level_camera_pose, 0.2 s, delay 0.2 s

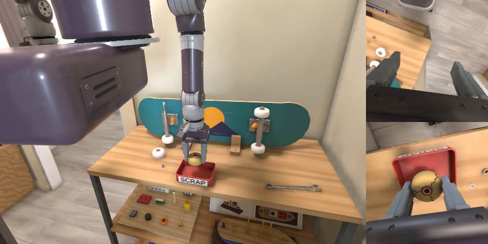R 19 411 596, 0 100 -1, -95 0 30, 52. L -399 144 617, 0 100 0, -99 0 13, 94. Base. Camera 495, -3 41 91, 100 6 0
R505603399500600499405500530052 L400536404500600500401500513094 B500500500

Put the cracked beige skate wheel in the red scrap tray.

R504614398499600499405500530042
